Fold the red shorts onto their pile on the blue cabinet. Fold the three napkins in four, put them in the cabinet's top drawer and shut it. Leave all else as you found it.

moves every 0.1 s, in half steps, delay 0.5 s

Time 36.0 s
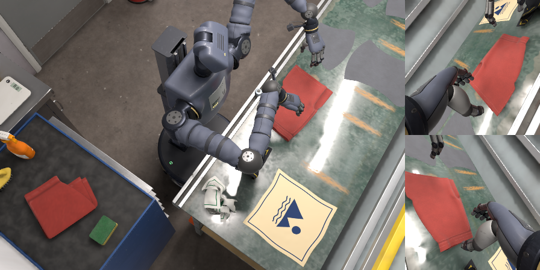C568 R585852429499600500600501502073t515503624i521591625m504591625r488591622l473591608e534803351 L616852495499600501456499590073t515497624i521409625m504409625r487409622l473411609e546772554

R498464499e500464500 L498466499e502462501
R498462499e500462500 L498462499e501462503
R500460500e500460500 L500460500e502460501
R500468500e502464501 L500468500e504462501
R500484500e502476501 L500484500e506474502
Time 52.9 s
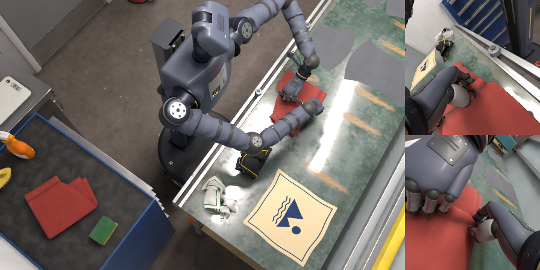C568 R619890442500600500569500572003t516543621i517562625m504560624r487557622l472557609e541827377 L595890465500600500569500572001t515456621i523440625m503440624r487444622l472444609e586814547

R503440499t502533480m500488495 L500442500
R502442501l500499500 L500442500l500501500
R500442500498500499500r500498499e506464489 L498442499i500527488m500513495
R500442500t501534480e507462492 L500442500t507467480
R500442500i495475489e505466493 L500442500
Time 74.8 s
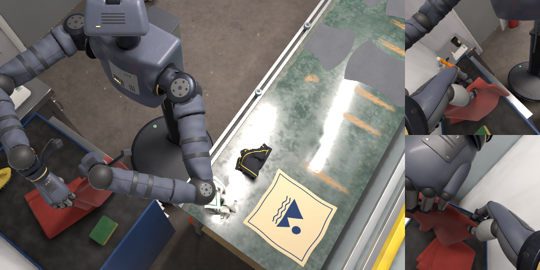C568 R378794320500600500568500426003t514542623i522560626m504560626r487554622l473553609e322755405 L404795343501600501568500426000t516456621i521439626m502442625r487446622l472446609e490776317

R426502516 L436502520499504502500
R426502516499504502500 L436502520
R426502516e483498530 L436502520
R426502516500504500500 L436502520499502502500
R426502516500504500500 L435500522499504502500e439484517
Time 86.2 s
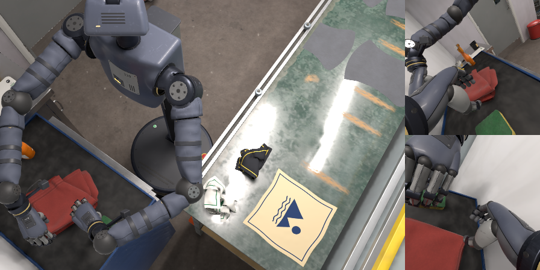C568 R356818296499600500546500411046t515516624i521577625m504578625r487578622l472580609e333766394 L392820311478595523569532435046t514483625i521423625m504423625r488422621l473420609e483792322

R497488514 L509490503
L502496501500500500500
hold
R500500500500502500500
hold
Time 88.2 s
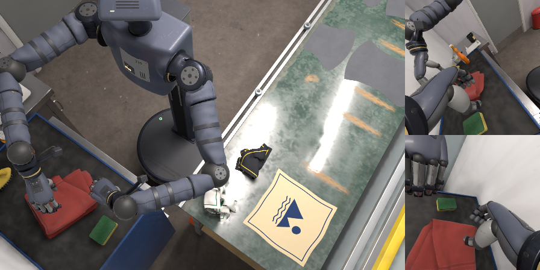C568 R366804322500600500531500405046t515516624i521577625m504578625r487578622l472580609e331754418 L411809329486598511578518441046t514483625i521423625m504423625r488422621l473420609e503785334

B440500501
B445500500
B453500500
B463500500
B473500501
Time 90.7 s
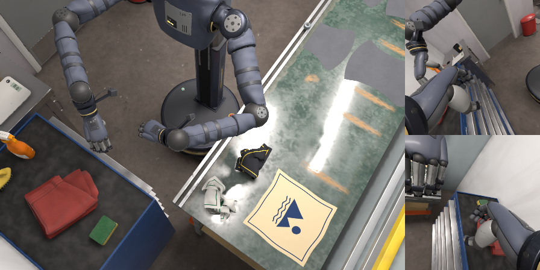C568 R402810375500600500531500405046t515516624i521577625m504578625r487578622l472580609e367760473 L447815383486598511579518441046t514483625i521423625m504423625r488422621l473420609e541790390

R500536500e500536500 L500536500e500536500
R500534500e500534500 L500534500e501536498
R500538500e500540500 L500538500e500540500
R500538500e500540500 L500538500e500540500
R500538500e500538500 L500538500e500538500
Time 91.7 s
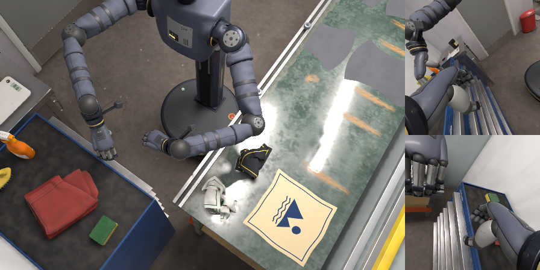C568 R401833375500600500531500405046t515516624i521577625m504578625r487578622l472580609e367782473 L447838382486598511579518441046t514483625i521423625m504423625r488422621l473420609e541812391

L500500500
hold
hold
R500502506496502501500t500499500i500501500 L504498499500496500500
R501504515490506499500t500498500i500502500m500501500r500501500l500501500 L510496501500490500500
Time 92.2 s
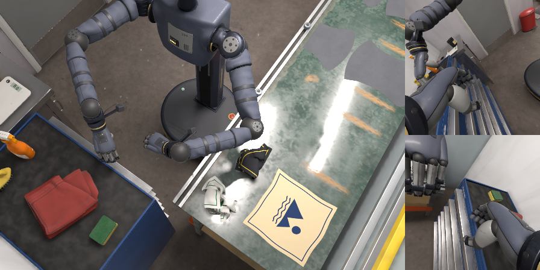C568 R401839375500600500531500405046t515516624i521577625m504578625r487578622l472580609e367790473 L447844382486598511579518441046t514483625i521423625m504423625r488422621l473420609e540820390

R499506527486508497500 L516494502500484500500
R498506535482510498500t500498500i500502500m500502500r500502500l500502500 L521492501500480500500
R499508540477514498500m500502500r500502500 L522488499500478500500
R501512540475514498500t500498500i500502500m500503500r500503500l500502500 L523488500500474500500
R501514540474514495500m500502500r500502500 L523490500500474500500
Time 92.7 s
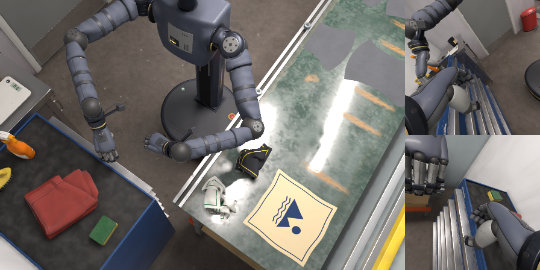C568 R401839376500600497530498405047t515516624i521577625m504578625r487578622l472580609e366789474 L448844382486598510580518443046t514483625i521423625m504423625r488422621l473420609e541820390

R499512540474514495500t500498500i500503500m500502500r500502500l500502500 L523490500500474500500
R498512535475514498500t500498500i500502500 L521490501500474500500
R497514533475514498500t500497500i500503500m500502500r500502500l500503500 L521490501500472500500
R496514530473516497500t500498500 L520490498500472500500
R494514528473516497500t500498500i500502500m500502500r500503500l501502500 L519490500500474500500
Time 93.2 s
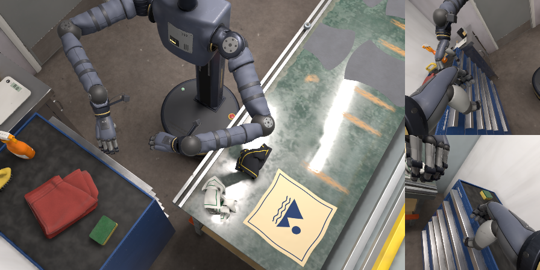C568 R401841384500598480520480404051t515514624i521580625m504580625r487581622l472582609e357792487 L452841382484598508589518458046t514483625i521423625m504423625r488422621l473420609e551818393

R493514525473514497500m500502500r500502500 L516492502500474500500
R491516520475514498500t500498500i500502500m500502500r500502500l500502500e505560540 L515492501500474500500
R490516516475516498500m500502500l500501500e511560534 L514492503500474500500
R491516514475516500500t500498500i500502500m500502500r500502500l500501500e516562533 L512492502500476500500
R490518511473516503500e520562528 L510494501501480498500
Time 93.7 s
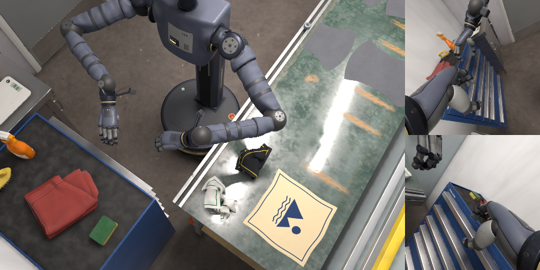C568 R400845393499589455505455411058t515510624i521583625m504583625r487583622l472586609e352806501 L459838382483598503597518485046t514483625i521423625m504423625r488422621l473420609e562815397

R488518509474516508500t500498500i500501500l500501500e524558523 L510494501502484494500
R489518507476516508500m500501500e527556520 L508494501502486494500
R491518507478516509500i500501500m500501500r500501500l500501500 L508492501502486494500
R491520507477516511500m500501500 L508494503502486494500
R489518507475516510500t500499500i500502500m500501500r500502500l500501500 L508492503500486494500
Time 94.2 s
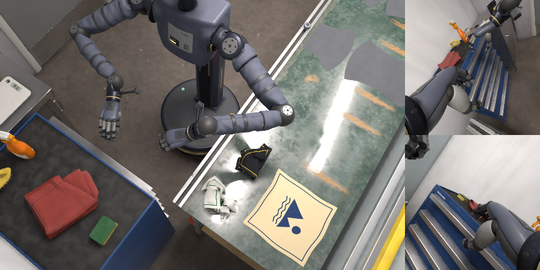C568 R398848398493576435492435424063t515508624i521586625m504586625r487586622l472588609e355823512 L463836382483598499598517508046t514483625i521423625m504423625r488422621l473420609e570810400

R490520505476516508500i500501500m500501500r500501500 L508494503500486494500
R490520503476516508500t500498500i500501500m500502500r500501500l500501499 L506494502502486494500
R491520501475516510500i500501500r500501500 L506494502502486494500
R489520500475516510500l500503499 L506494502502488494500
R490520499478516509500i500501500r500501500e529528485 L505494504502488494500
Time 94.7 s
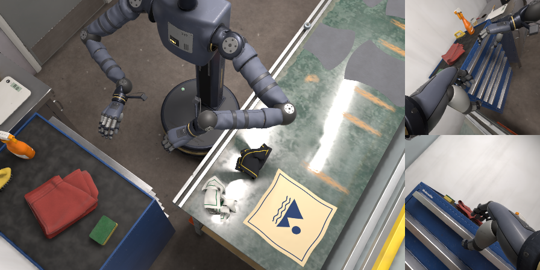C568 R394852399476559423488419442065t515507624i521587625m504587625r487588622l472590609e362838517 L465835382488599499597512522046t514483625i521423625m504423625r488422621l473420609e571808400

R488522498478516509500t500498500i500501500m500501500r500501500e528524480 L506494502501486496500
R487522495476516508500i500501500r500501500e532524475 L504496501501486496500
R489522494476516508500i500502500m500501500r500502500 L504496501502486494500
R490520492478516509500i500501500m500501500r500501500l500501500 L503496503502488494500
R488518492482514509500i500501500 L501496503500490494500
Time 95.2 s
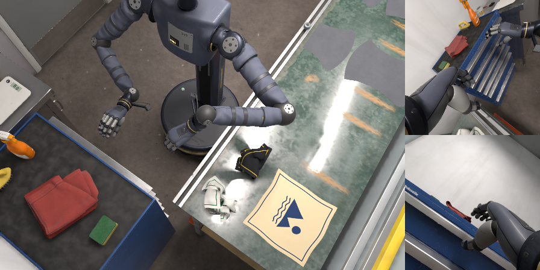C568 R391856400462539416489408462069t515505624i521588625m504589625r487589622l473588610e371849518 L467833383493600499594507533046t514483625i521423625m504423625r488422621l473420609e570807400

R490514492485510505500 L499498502499492496500
R491510495490506503500 L499498502501494498500
R495504496495504502500 L502498501501496498500
hold
hold
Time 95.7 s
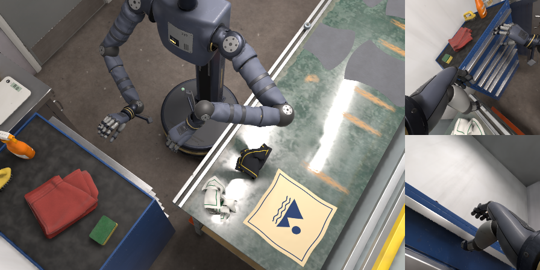C568 R387862398446515417493401486072t515503624i521590625m504590625r487591622l472592608e379856511 L468832384498600500589502546046t514483625i521423625m504423625r488422621l473420609e568807398

R499500502
hold
R497500497
R494500492
R493500489t500501500i500499500m500499500r500499500l500501500
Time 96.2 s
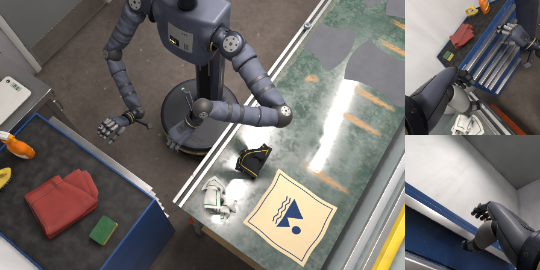C568 R386863397442508419495400493072t515503624i521590625m504590625r487591622l473591608e383857507 L468831384500600500587500549046t514483625i521423625m504423625r488422621l473420609e567807397

R493502491
R494500492
R494500492 L499500502
R493500491i500499500m500499500r500499500l500499500
R493500491t500501500
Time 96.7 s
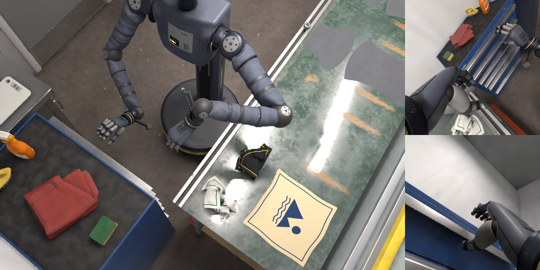C568 R385863396442509419495400493072t515503624i521590625m504590625r487591622l473591608e383857507 L468831384500600500587500549046t514483625i521423625m504423625r488422621l473420609e567807397

R494500492
R494500492 L500500500
R493500491
R493500491
R494500492
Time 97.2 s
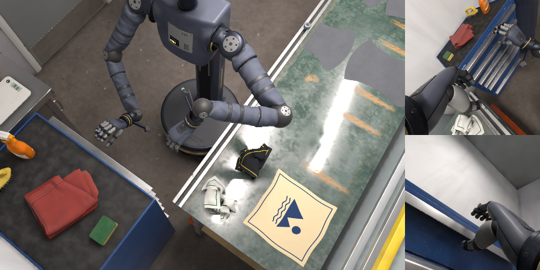C568 R383863394442509419495400493070t515504624i521589625m504589625r487590622l473591608e384857505 L468831384500600500587500549046t514483625i521423625m504423625r488422621l473420609e566807397

R494502492t500502500i500498500m500499500r500499500l500499501
R493500491t501507500i500495500m500498500
R493500491t500502500i500498500m500499500
R495500490t500499500i500501500
R495500490
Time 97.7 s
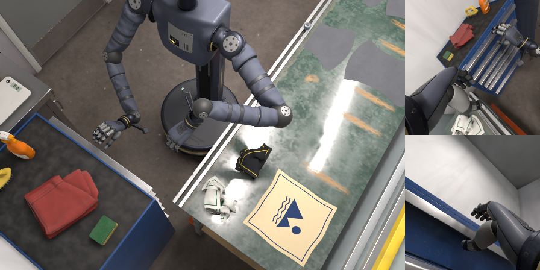C568 R381863391442509419495400493069t515505624i521589625m504589625r487589622l473591608e384856503 L468832384500600500587500549046t514483625i521423625m504423625r488422621l473420609e566807397

R493500491t500498500
R493500491t500501500i500499500r500499500
R494500492t500501500i500499500
R494500492
R493502491
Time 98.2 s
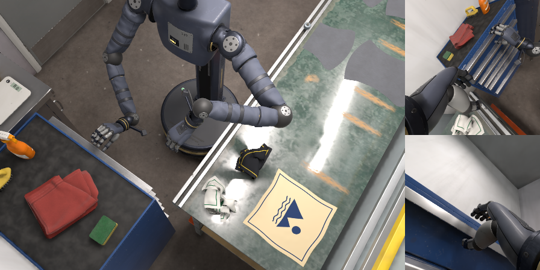C568 R380864389442509419495400493065t515507624i521587625m504587625r487589622l472590609e384856501 L468832384500600500587500549046t514483625i521423625m504423625r488422621l473420609e566807397

R493500491
R494500492m500499500l500499500
R494500492
R494500492
R496500494
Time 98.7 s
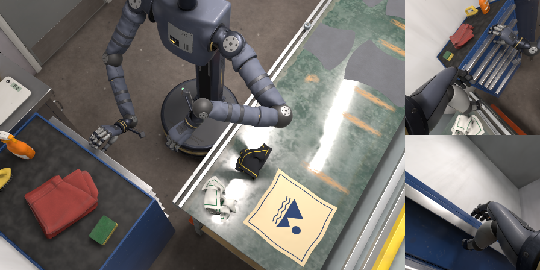C568 R378864386442509419495400493066t515507624i521587625m504587625r487588622l473590609e385855499 L468831384500600500587500549046t514483625i521423625m504423625r488422621l473420609e566807397

hold
hold
Rt500502500i500497500m500497500r500497500l500497500
Rt500506500i500496500m500498500
Rt500501500i500498500r500498500
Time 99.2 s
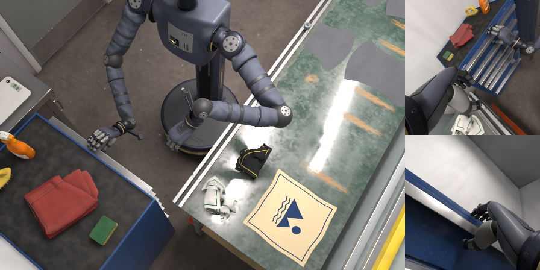C568 R376864384442509419495400493065t515507624i521587625m504587625r487588622l473589609e385855496 L468831384500600500587500549046t514483625i521423625m504423625r488422621l473420609e566807397

Rt500508500i500495500m500497500r500499500
Rt500502500i500497500r500497500l500497500
Rt500505500i500497500m500498500r500496500
Rt500501500i500498500m500498500r500498500l500498500
Rt500503500i500498500r500495500l500497500
Rt501515497i500491499m500495499
Rt500501500i500499500m500499500r500497500
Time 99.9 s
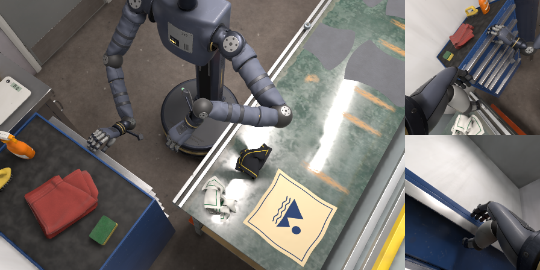C568 R376864384442509419495400493059t515510625i521583625m504584625r487585622l473586609e386854496 L468832384500600500587500549046t514483625i521423625m504423625r488422621l473420609e566807397

Rt500511498i500493499m500496499r500496500l500496500
Rt499496501i500500501m500499501r500498500l500498500
Rt500502500i500498500m500499500r500497500l500497500
Rt500495501i500501501m500497501r500499500l500499500
Rt500500501i500498500m500498500r500497500l500497500
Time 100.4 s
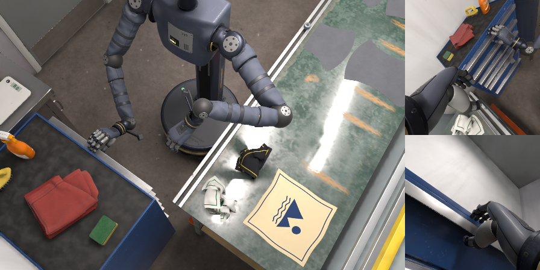C568 R376864384442509419495400493050t515515625i521579625m504581625r487580622l473582609e386854496 L468832384500600500587500549046t514483625i521423625m504423625r488422621l473420609e566807397

Rm500495500r500497500l500497500
Rt500503500m500499500
Rt501511498i500494499m500497499
Rt500503500i500498500m500498500r500497500l500497500
Rt500502500m500499500r500497500l500497500
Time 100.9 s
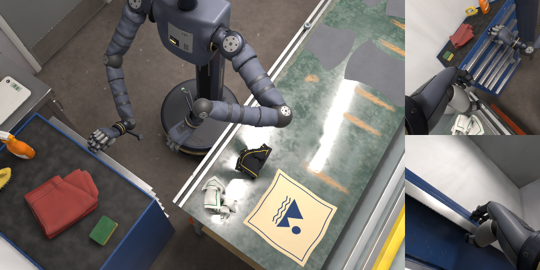C568 R376864384442509419495400493039t515522624i521574625m504577625r487576622l473578609e386854496 L468832384500600500587500549046t514483625i521423625m504423625r488422621l473420609e566807397

Rt500509498i500497500m500497500r500495500l500495500
R500498500t502521493i500489497m500493498r500499500l500499500
Rt502522493i500488497r500496500l500496500
Rt502523492i500490497m500494498
Rt502525490i499491497m500496499
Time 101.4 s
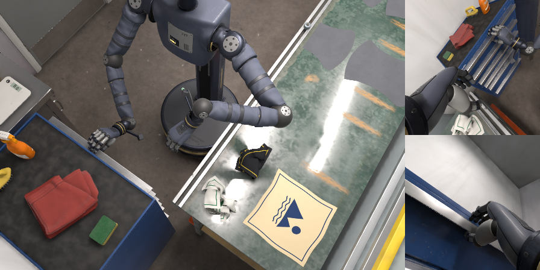C568 R376864384442509419495400493029t516527624i521569625m504573625r487572622l472574609e386854496 L468832384500600500587500549046t514483625i521423625m504423625r488422621l473420609e566807397

Rt502525490i499489497m500495499r500498500l500498500
Rt502523491r500497500l500497500
Rt502520492i500491497m500498500
Rt501517494i500494498m500500501
Rt502523491i500491497m500499500
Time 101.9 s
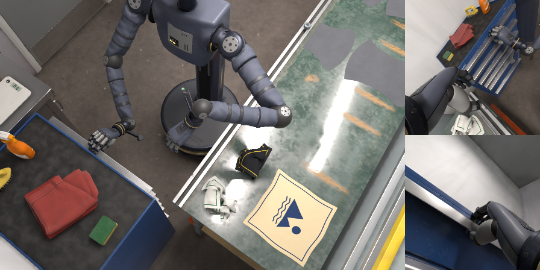C568 R376865383442509419495400492016t516533622i521562623m504566623r487568622l472570609e386855496 L468832383500600500587500549046t514483625i521423625m504423625r488422621l473420609e566807397

Rt503527488i500489496m500498499
Rt503528488m500497499
hold
R503492503i499488496
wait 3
Ri500489496
hold
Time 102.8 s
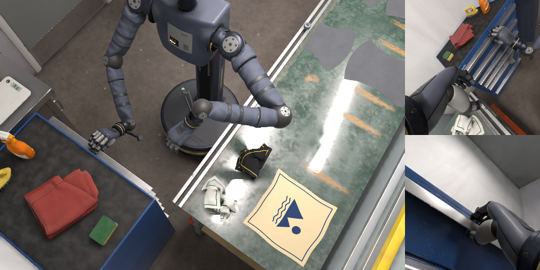C568 R376865383442508419496400493014t516533623i521561623m504562623r488563622l472565609e386855496 L468832383500600500587500549046t514483625i521423625m504423625r488422621l473420609e566807397

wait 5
R504492506
R506494508
R509494512
R512494515
R511494517
R513494517
R515494518
R514494520
R515496518
R513496517m500497498
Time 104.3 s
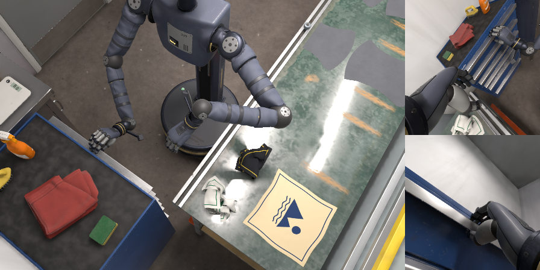C568 R376865384442508419496400494014t516533623i521561624m504563623r488563622l472565609e386855496 L468832383500600500587500549046t514483625i521423625m504423625r488422621l473420609e566807397

R511496517
R512496515
R512496515
R512498515
R510498514
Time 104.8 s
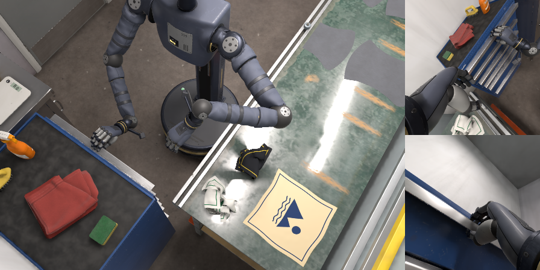C568 R378865386442508419496400494014t516533623i521561624m504563623r488563622l472565609e385856499 L468832383500600500587500549046t514483625i521423625m504423625r488422621l473420609e566807397

hold
hold
hold
R509498512
R513498517
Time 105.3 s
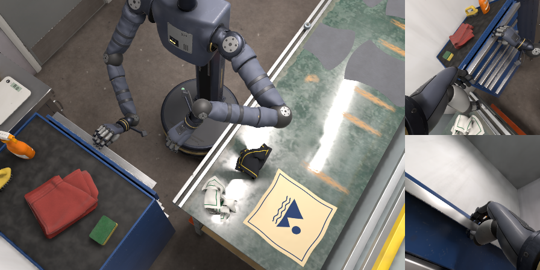C568 R380865389442508419496400494014t516534623i521561624m504563623r488563622l472565609e385856501 L468832383500600500587500549046t514483625i521423625m504423625r488422621l473420609e566807397

R520498526
R524498534
R528498540e490504528
R531498543
R531498543
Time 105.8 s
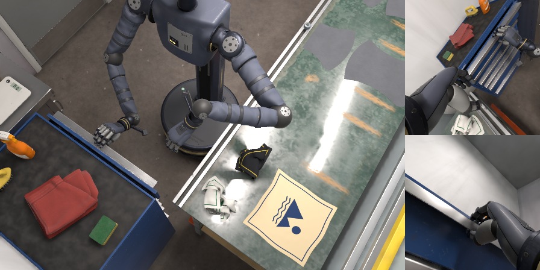C568 R381865390442508419496400494014t516534623i521562624m504563623r487563622l472565609e385857502 L468832383500600500587500549046t514483625i521423625m504423625r488422621l473420609e566807397

R531498543
R531498543
R531498543
R531498543
R531498543
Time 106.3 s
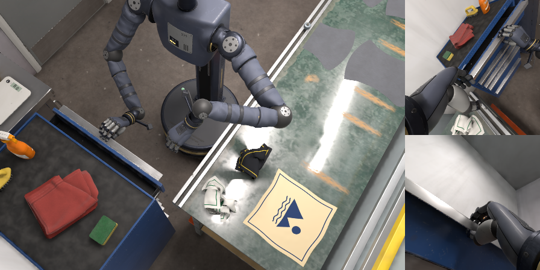C568 R387865398442508419496400494014t516534623i521562624m504563623r487563622l472565609e384858507 L468832383500600500587500549046t514483625i521423625m504423625r488422621l473420609e566807397

R531498543
R531498543
R531498545
R531498543
R530498540e499502521
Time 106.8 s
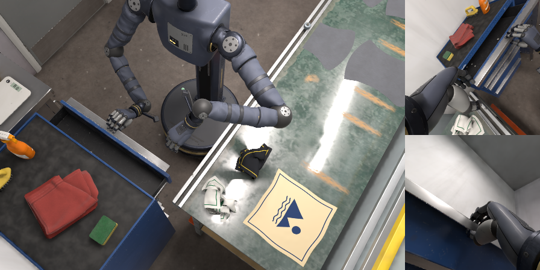C568 R393865407442508419496400494014t516534623i521562624m504563623r487563622l472565609e384860514 L468832383500600500587500549046t514483625i521423625m504423625r488422621l473420609e566807397

R527498537t504527488m501497499
R522498529
R515498522
R510498514t503527488
hold
